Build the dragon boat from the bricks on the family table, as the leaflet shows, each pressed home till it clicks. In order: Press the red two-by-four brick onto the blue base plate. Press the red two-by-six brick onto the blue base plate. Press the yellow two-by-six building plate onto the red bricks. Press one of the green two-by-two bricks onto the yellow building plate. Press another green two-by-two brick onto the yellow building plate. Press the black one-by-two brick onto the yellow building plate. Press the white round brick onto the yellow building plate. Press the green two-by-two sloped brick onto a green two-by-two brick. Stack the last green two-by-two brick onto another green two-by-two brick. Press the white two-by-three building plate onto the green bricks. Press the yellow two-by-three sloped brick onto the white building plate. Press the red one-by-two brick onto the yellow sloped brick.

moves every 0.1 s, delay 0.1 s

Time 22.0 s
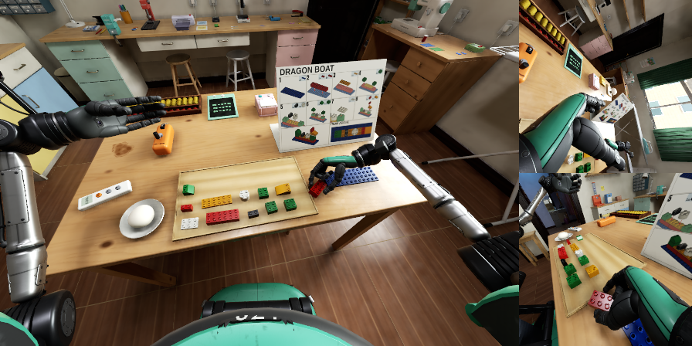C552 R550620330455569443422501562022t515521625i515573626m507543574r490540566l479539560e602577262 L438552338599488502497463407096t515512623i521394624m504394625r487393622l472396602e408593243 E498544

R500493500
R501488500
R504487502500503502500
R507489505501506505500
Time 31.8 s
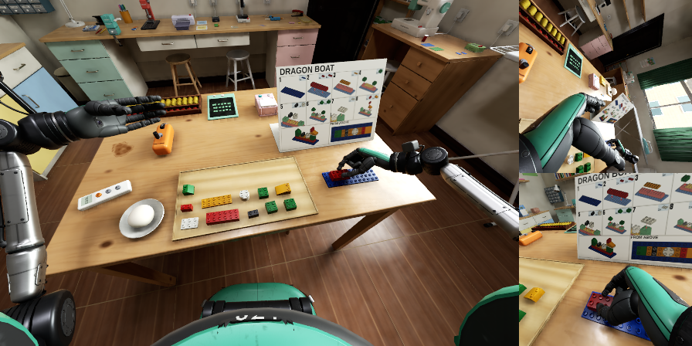C552 R572616342433573486483503599006t515532624i515562625m507545566r490542559l478541554e617568243 L438552338599488502497463407096t515512623i521394624m504394625r487393622l472396602e408593243 E498544

hold
R500502500
R501501500
R501501500
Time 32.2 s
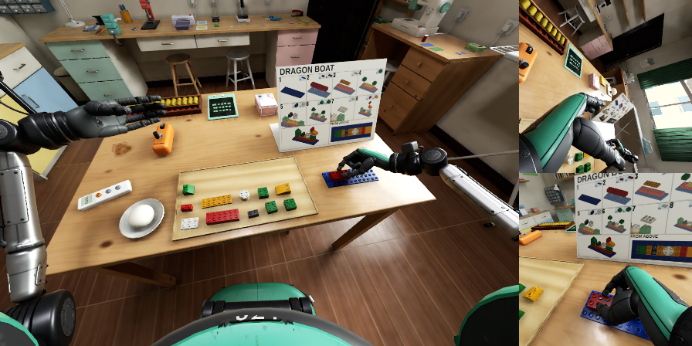C552 R573617342433573486483503599006t515532624i515562625m507545566r490542559l478541554e617569243 L438552338599488502497463407096t515512623i521394624m504394625r487393622l472396602e408593243 E498544

R500500501
R498500501
R498500500
R498500499
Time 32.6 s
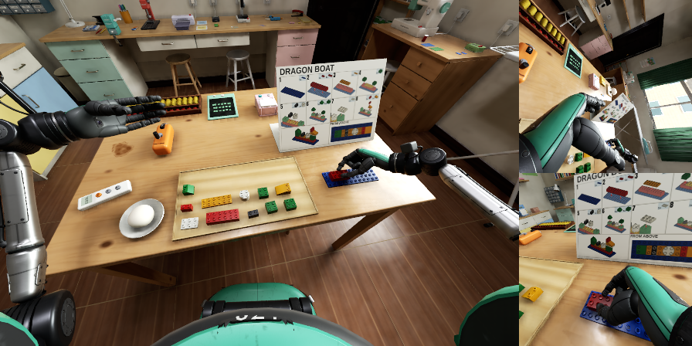C552 R572618343433573486483503599006t515532624i515562625m507545566r490542559l478541554e616569243 L438552338599488502497463407096t515512623i521394624m504394625r487393622l472396602e408593243 E498544

R499500498
R500500498
R502500499
hold
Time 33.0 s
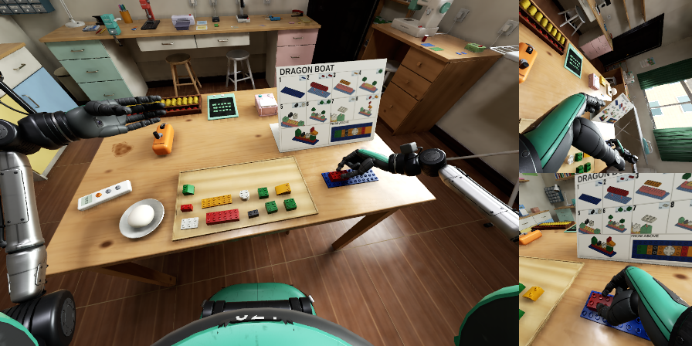C552 R572618342433573486483503599006t515532624i515562625m507545566r490542559l478541554e617569242 L438552338599488502497463407096t515512623i521394624m504394625r487393622l472396602e408593243 E498544

hold
R500502501
R500504501
R499505500t500504499i501497499
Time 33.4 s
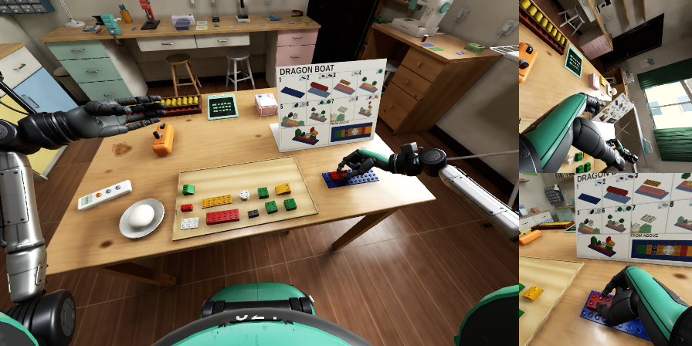C552 R573618342433573486483503599007t516532624i515562625m507545566r490542559l478541554e617569243 L438552338599488502497463407096t515512623i521394624m504394625r487393622l472396602e408593243 E498544

R500507499t500505499i501496499l501500500
R500509499t500507498i501495498m500500499r500500499l501500499
R499510498t499508498i500494498m500500498r500501498
R499512498t498509497i500493498l500501498
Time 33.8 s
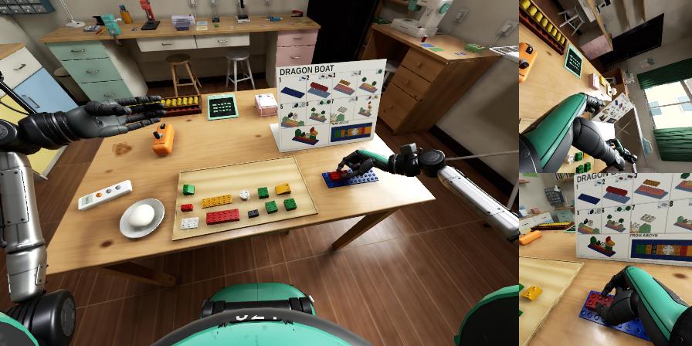C552 R573618343432573487484502599007t517531624i517561625m507545566r490542559l478541553e616570243 L438552338599488502497463407096t515512623i521394624m504394625r487393622l472396602e409593244 E498544

R499514498t498510497i500491498m500500498r500501498
R500515497
R499516497498500499500
R499518497t498510497
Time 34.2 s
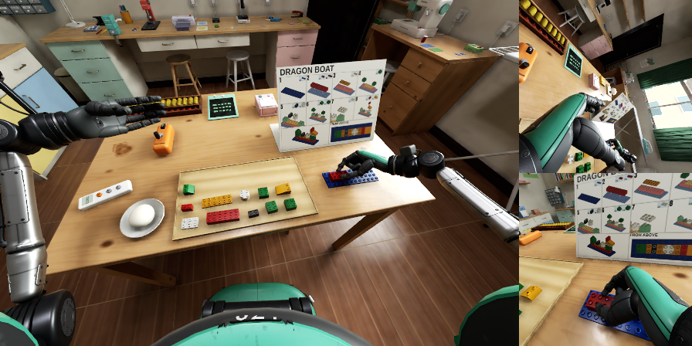C552 R573619343432572488484502599007t518531624i516561625m507545564r490543557l478542551e616571243 L438552338599488502497464407096t515512623i521394624m504394625r487393622l472396602e409593244 E498544

R499521496
R499521495501499499500
R499521494507499500500
R499521493511500501500
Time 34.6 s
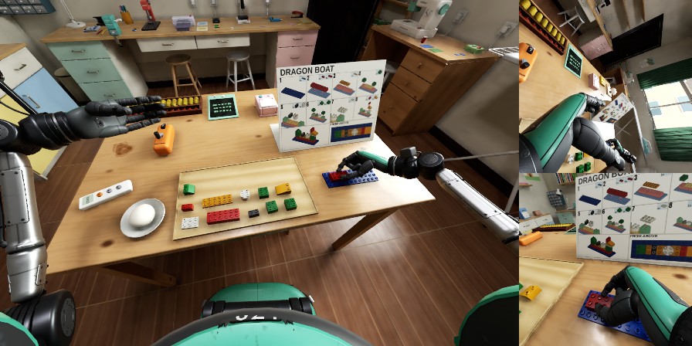C552 R574620343432572490483497599007t519530624i517560624m507545563r490543556l478542551e616571244 L438552339599488502497464407096t515512623i521394624m504394625r487393622l472396602e409593244 E498544

R499521494512500502500
R498520495509500501500
R497519498504501499500
hold
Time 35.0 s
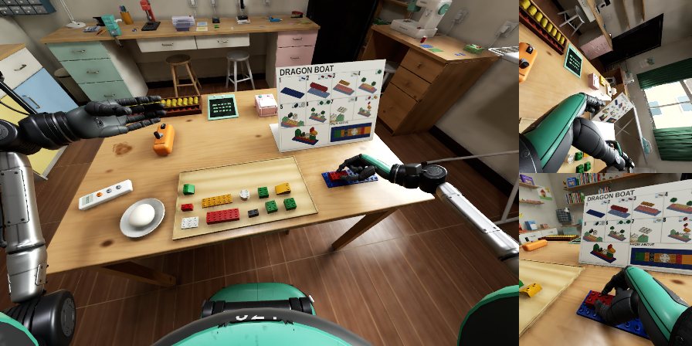C552 R574620342430571502483481597005t523535622i516564626m507545563r490543556l478542551e613576238 L438552339599488502497464407096t515512623i521394624m504394625r487393622l472396602e409593244 E498544

hold
hold
R497510501
R496502502t494506499e503496500
R497499503t493503500i500492497m499500502r500499501l501499501e503495500
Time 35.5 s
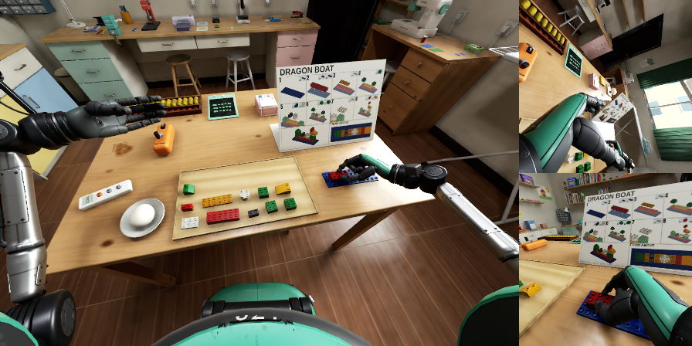C552 R574620342430571502483481597005t523535622i516564626m507545563r490543556l478542551e613576237 L438552339599488502497464407096t515512623i521394624m504394625r487393622l472396602e409593244 E498544

R498498502t494497501i500499499m499499507r500499504l501498505e501498500
Rt494493501i500505500m500499506r500499506l501498507e500499499
R499498499t495491501m500500508r500499504
R498493499t496491501m500500505l500499504
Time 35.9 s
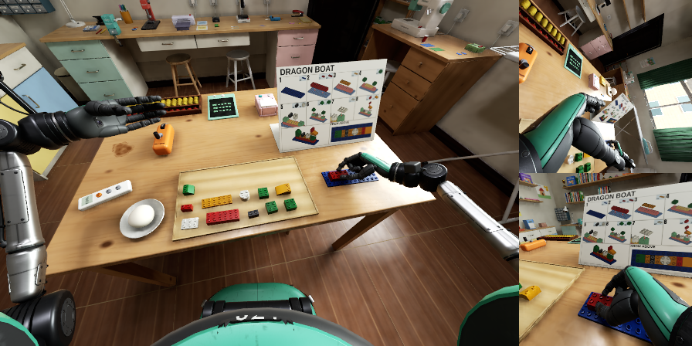C552 R573619342431572502484482597009t517531624i515565625m506543569r490541561l479540557e614575236 L438552338599488502497463407096t515512623i521394624m504394625r487393622l472396602e408593243 E498544

R494488498r500500502l500500502
R484486493t500499500m500500502r500500502l500500501
R472488489499500500500r500500502
R461493484498500499500r500500502
